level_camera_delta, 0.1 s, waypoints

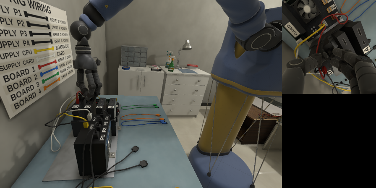R -221 255 524, 8 99 -15, 84 -15 -51, 9, tips 0 -15 176, 15 19 178, -15 14 177. Base. Camera 1231, 3 41 91, 100 -7 0

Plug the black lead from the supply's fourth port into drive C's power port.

R500494493500500500525t500483501i500508500m500511501 B500500500
